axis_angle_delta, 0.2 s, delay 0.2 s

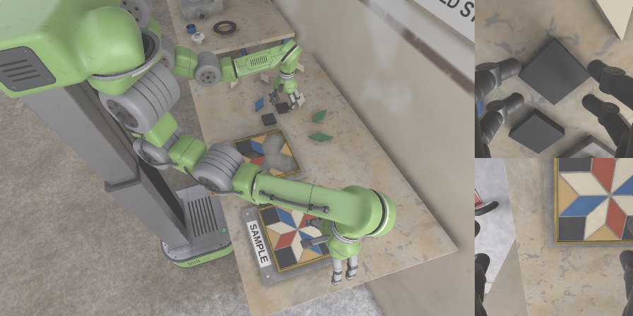R 401 -517 191, 0 0 -100, 0 100 0, 126, tips 18 -74 147, 18 74 147, -18 74 147, -18 -74 147. L 562 134 38, 0 0 -100, 64 -77 1, 58, tips 19 37 147, 18 -37 147, -18 -37 147, -18 37 147. Base. Camera 176 -620 867, 11 54 -83, 96 -29 -6

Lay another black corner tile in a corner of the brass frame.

right position: 0.0 0.0 0.0; index: 0.0 0.0 0.0; middle: 0.0 0.0 0.0; ring: 0.0 0.0 0.0
left position: 0.0 0.0 -1.3; rotation: 0.56 0.27 0.79 1.3; gripper: 5.3; thumb: 0.0 -0.3 -0.1; index: 0.0 0.4 -0.1; middle: 0.0 0.4 0.0; ring: 0.0 -0.4 -0.1
base: 0.0 0.0 0.0
